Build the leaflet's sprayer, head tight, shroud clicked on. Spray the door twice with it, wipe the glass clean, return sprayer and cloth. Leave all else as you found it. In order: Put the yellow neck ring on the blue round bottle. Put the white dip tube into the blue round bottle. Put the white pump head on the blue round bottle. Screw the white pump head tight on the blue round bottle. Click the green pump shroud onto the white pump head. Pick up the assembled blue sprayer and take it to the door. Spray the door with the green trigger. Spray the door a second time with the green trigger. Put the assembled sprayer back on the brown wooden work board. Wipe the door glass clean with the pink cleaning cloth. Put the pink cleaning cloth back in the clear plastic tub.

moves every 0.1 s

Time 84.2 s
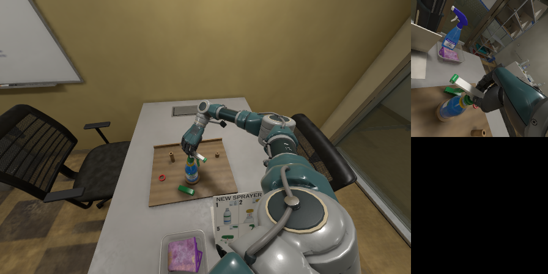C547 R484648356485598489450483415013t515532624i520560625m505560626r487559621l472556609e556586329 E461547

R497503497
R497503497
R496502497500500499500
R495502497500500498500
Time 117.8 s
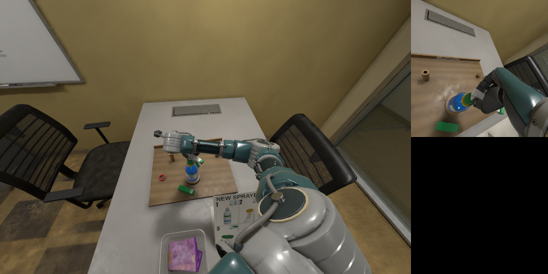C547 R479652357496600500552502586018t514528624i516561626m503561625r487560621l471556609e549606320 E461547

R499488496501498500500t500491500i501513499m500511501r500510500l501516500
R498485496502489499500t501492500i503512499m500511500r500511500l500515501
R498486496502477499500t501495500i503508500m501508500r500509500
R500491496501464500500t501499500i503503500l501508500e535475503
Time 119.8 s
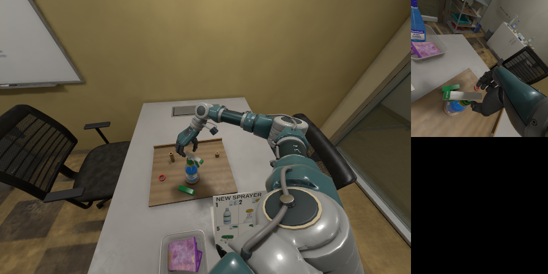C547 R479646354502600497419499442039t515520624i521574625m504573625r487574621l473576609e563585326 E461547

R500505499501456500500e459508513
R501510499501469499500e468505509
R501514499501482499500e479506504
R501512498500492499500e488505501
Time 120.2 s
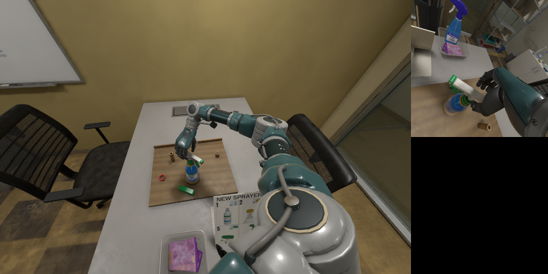C547 R480650355503600498445500416039t515520624i521574625m504573625r487574621l473576609e551588329 E461547

R501507498
hold
hold
hold
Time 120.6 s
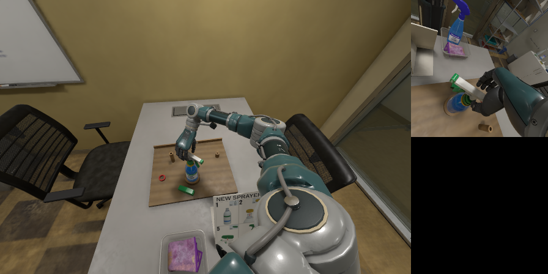C547 R480652355503600498448500415039t515520624i521574625m504573625r487574621l473576609e550589330 E461547

hold
Ri500501500
Rt500505500i500496500m500496500r500496500l500496500
hold
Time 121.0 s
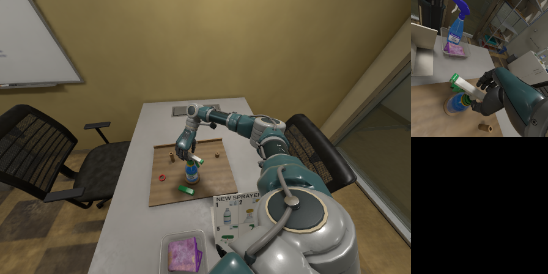C547 R480652355503600498448500415035t515522624i521572625m504572625r487572621l473574609e550589330 E461547

R500500498m500496500r500496500l500496500
Rt500503500i500496500m500496500r500496500l500495500
Rt500503500m500496500r500496500l500495500
Rt500503500i500496500m500496500r500496500l500495500
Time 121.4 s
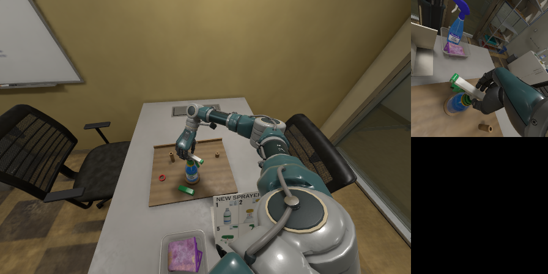C547 R480652355503600498448500415027t515526624i521568625m504567625r487568621l473569609e550589330 E461547

Rt500503500i500496500m500496500r500496500l500495500
Rt500504500m500496500r500496500l500495500
Ri500496500m500496500r500496500l500495500
Rt500504500i500496500m500496500r500496500l500495500
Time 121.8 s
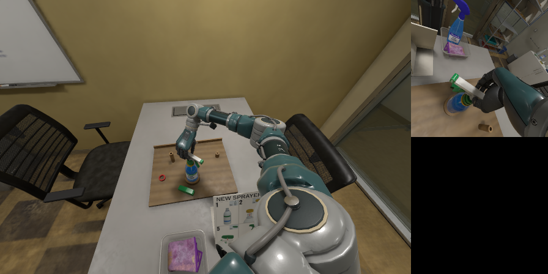C547 R480652355503600498448500415018t515529624i521563625m504562625r487562621l472563609e550589330 E461547

Rt500499500i500496500m500496500r500496500l500495500
Ri500496500m500498500r500496500l500495500
Rt500508498i500497499l500499500
Rt502523493i499492497m500497498r500498500
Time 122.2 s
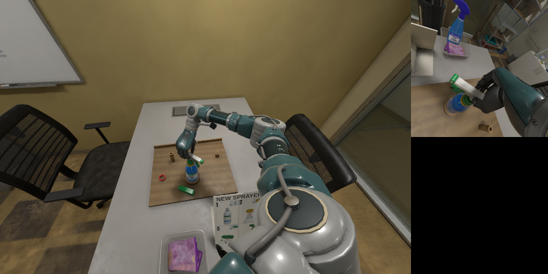C547 R480652355503600498448500415017t515528624i521560625m504560625r487559621l472558609e550589330 E461547

Rt504534486i499487494m500494497r501496499
Rt504534485i499484493m500492496r501495498
Ri499482493m500490496r501494498l500499500
Rt502531486
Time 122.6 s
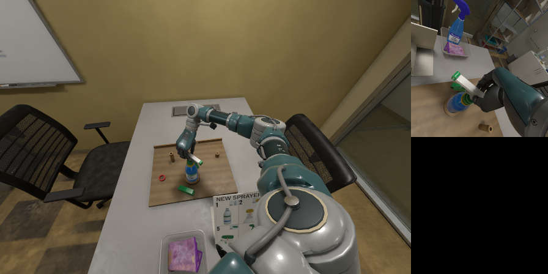C547 R480652354503600498448500415013t517533624i520562625m504560625r488559622l472559609e550589330 E461547

Ri500481493
hold
hold
R500501499t502535483i499479491m501490495r500495498
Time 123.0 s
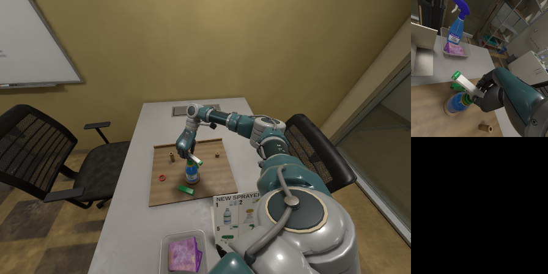C547 R480652354503600497448500415013t517533624i521562625m504560625r488558621l472558609e550589330 E461547

R501504499t502537481i499477490m501489495
R501508499t502538480
R502512500500501500500r501495498
R503515500499504500500
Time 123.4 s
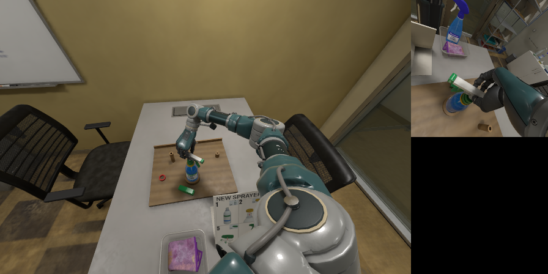C547 R479653356502600497446499416012t517533624i530559624m505561625r488554620l472558609e549590331 E461547

R504516499499509500500t503539479i491481492
R503516499499517499500
R502516498500523499500
R501516498500527499500
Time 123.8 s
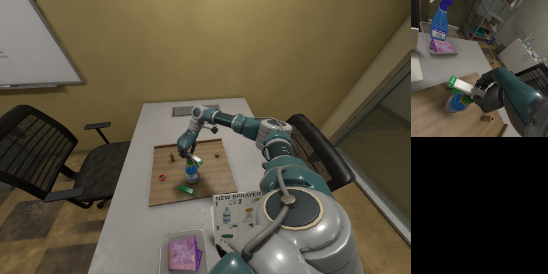C547 R479653356500600497427498431012t514535623i525560625m505564625r488556620l472558609e554590329 E461547

R501516497500529499500
R500516497499529499500
R500516497499529499500e523495492
R500516498499529499500t509537481r501495498
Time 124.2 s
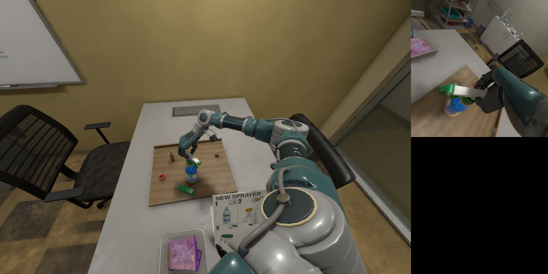C547 R479653356498600497407498464012t509534622i524557624m505565626r487560622l472558609e564588326 E461547

R500516498499529498500
R500516498498527498500
R501515498498524499500r501494498
R501514498498517499500
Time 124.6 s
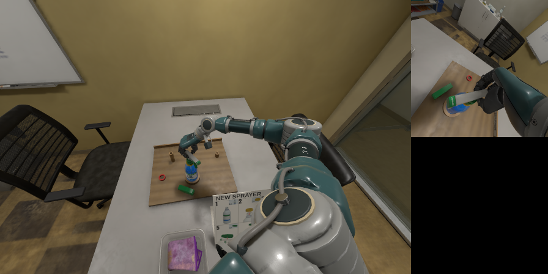C547 R479654356497600498400497497010t504535621i523554623m505566627r487563622l472558609e571584324 E461547

R501514498499510499500
R501514498
hold
hold
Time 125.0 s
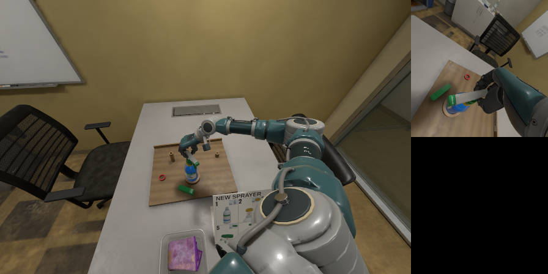C547 R478654356497600498400497502010t504535621i523554623m505566627r487564622l472558609e572583324 E461547

R501514498498501499500
hold
hold
R502511497499501499500
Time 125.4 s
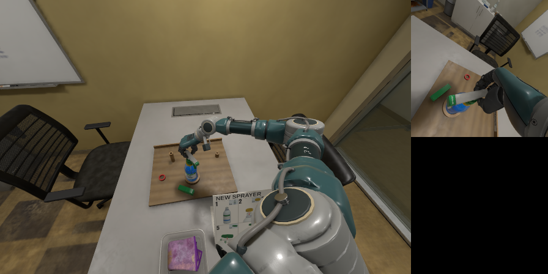C547 R478654356497600498400497502010t504535621i523554623m505566627r487564622l472558609e572583323 E461547

R502507496500502499500
R502503495501506500500
R501500494501512500500
R500499495501521500500
